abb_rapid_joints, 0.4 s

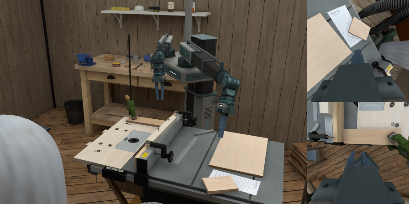R joints -60 76 117 5 -76 17, 358 403 148, 4 24 -97, 68 -72 -15, 20. L joints 76 187 189 17 -66 26, 325 1004 170, 36 33 -87, 87 20 44, 0. Torso joints 790. Camera 1074 2027 799, -36 -86 -36, -92 38 0
T_ROB_R: MoveAbsJ [-59.9,75.6,117.3,5.1,-76.4,16.8], vmax, fine, tool0;
T_ROB_R: g_MoveTo 20.0;
T_ROB_L: MoveAbsJ [76.0,187.4,189.5,17.5,-65.9,26.3], vmax, fine, tool0;
T_ROB_L: g_MoveTo 0.0;
Set_torso [790.3];

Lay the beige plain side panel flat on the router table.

T_ROB_R: MoveAbsJ [-64.4,105.9,146.3,10.3,-72.2,21.1], vmax, fine, tool0;
T_ROB_L: MoveAbsJ [81.1,197.2,199.2,20.4,-66.0,29.9], vmax, fine, tool0;
T_ROB_L: g_MoveTo 1.6;
